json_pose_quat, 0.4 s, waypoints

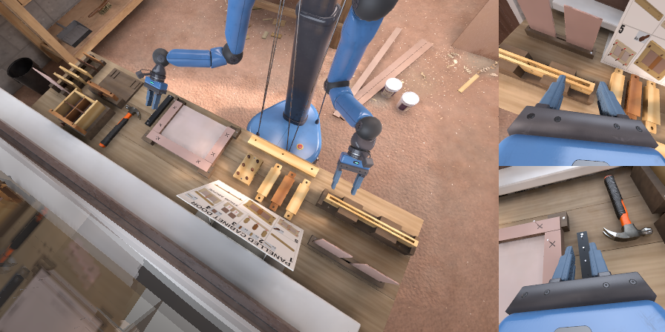R 520 -515 854, 77 -1 -63, 0 -100 1, 29. L 470 419 928, 75 16 -64, 21 -98 0, 60. Base. Camera 797 289 1739, -26 -24 -93, -52 85 -7
{"right": {"position": [0.520, -0.515, 0.854], "rotation": [0.004, 0.904, 0.000, 0.427], "gripper": 0.029}, "left": {"position": [0.470, 0.419, 0.928], "rotation": [0.046, -0.901, -0.096, -0.421], "gripper": 0.060}, "base": [0.000, 0.000, 0.000]}

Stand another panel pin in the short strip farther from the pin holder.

{"right": {"position": [0.517, -0.520, 0.847], "rotation": [0.005, 0.905, -0.001, 0.426]}, "left": {"position": [0.471, 0.419, 0.927]}}
